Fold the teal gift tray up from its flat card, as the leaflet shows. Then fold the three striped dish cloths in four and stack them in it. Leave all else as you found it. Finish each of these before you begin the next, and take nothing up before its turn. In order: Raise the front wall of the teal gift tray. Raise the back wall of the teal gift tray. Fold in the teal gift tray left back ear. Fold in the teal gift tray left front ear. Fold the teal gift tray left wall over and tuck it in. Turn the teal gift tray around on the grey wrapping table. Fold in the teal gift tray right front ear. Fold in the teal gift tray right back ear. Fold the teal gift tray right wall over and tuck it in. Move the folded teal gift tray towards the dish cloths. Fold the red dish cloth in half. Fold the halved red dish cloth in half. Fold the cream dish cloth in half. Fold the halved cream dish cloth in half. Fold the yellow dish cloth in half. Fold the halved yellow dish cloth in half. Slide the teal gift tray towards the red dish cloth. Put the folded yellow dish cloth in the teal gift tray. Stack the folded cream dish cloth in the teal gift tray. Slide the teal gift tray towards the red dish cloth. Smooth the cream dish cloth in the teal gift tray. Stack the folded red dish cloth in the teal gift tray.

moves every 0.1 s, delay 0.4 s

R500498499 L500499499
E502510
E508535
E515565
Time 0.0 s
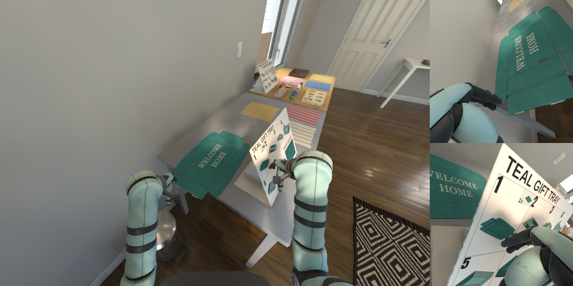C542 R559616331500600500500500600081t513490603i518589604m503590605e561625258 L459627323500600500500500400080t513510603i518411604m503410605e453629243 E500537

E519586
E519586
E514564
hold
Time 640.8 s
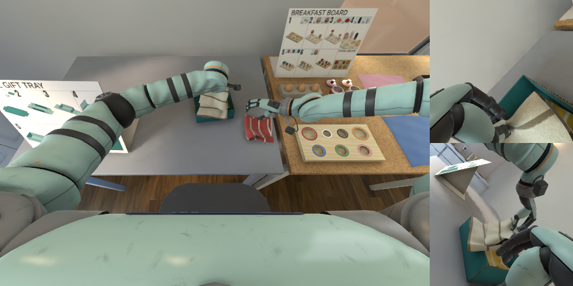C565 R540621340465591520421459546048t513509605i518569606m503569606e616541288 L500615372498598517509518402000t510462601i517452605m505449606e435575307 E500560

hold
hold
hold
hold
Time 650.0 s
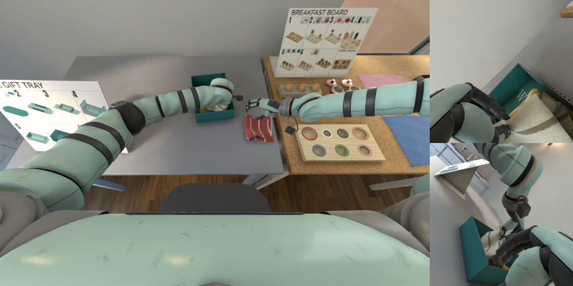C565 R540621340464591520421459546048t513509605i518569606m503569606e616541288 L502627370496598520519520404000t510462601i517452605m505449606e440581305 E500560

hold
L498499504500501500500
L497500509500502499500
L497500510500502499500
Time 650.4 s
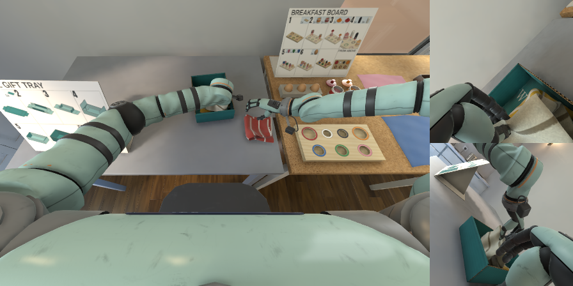C565 R540621340464591520421459546048t513509605i518569606m503569606e616541288 L502627370496598520519520404000t510462601i517452605m505449606e440581305 E500560

L497500510500502500500
L496500510500502500500
L497500510499502499500
L497502510499502499500
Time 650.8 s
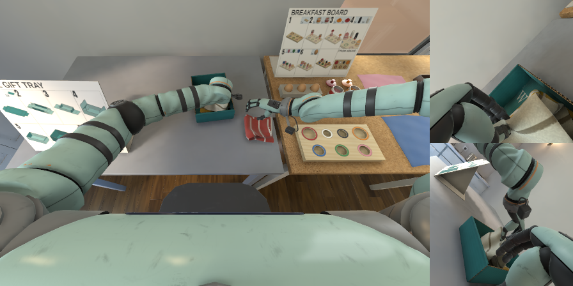C565 R540621340464591520421459546048t513509605i518569606m503569606e616541288 L501627372496598520518520404000t510462601i517452605m505449606e440580306 E500560

L497505509498502499500
L497506509498502500500
L496506509498502500500
L497506509498503499500
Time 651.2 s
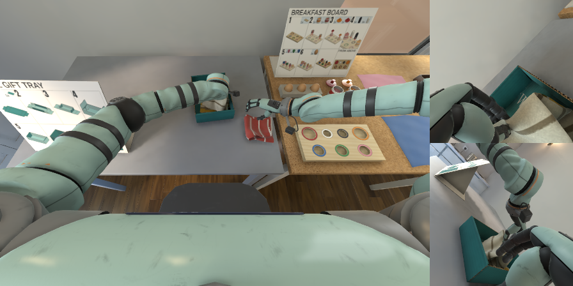C565 R540621340464591520421459546048t513509605i518569606m503569606e616541288 L500628377498598519514519403000t510462601i517452605m505449606e442578306 E500560

L497507508498503499500
L496508507497502500500
L497509506497502500500
L498510506496502499500
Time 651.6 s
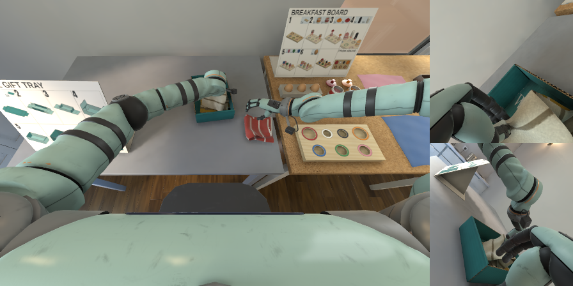C565 R540621340465591520421459546048t513509605i518569606m503569606e616541288 L499631381498599516512516402000t510462601i517452605m505449606e443577307 E500560

L497509506496502499500
L498504502
hold
hold
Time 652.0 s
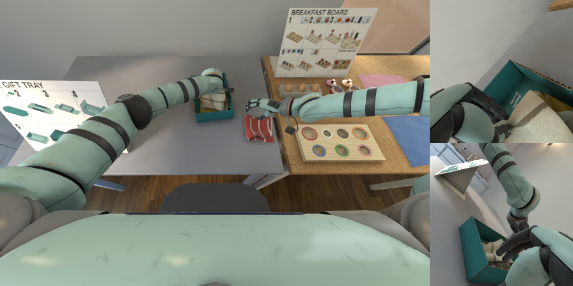C565 R540621340465591520421459546048t513509605i518569606m503569606e616541288 L499636385499599511508511401000t510462601i517452605m505449606e447576307 E500560

hold
hold
L499498499t506481490i500516492m499511495
L499498500501500500500t504497499i501504498m499502498
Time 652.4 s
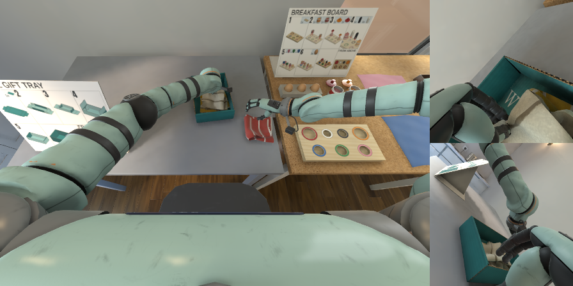C565 R540621340465591520421459546048t513509605i518569606m503569606e616541288 L498639387500600507506507400000t510462601i517452605m505449606e450576307 E500560

L499498500502500500500t503516503i501489500m499490499
L499497499502500500500t503523504i501484501m500487500
L498497499502500500500t502525503i501483501m500486500
L498497499502500501500t501514501i500491500m500493500
Lt500505500m500498500
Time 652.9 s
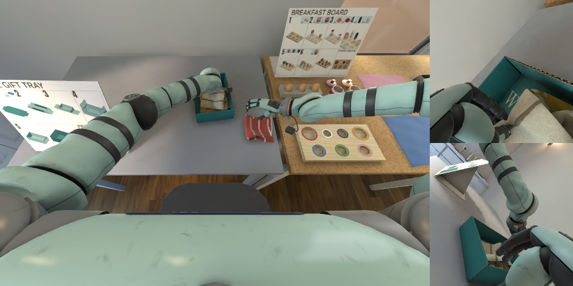C565 R540621340464591520421459546048t513509605i518569606m503569606e616541288 L498639387500600509506509401003t511465602i517450604m504447605e451576306 E500560

L499497499502500500500
hold
L499496500502499500500
L498491499502500500500e497495503
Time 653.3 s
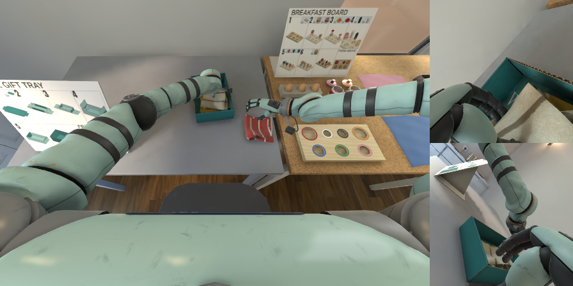C565 R540621340464591520421459546048t513509605i518569606m503569606e616541288 L498638388499599511506511401039t513487605i518435605m503435605e450576306 E500560

L498485498502501500500
L498482498501502500500
L498482498501502500500
L499482498502502500500
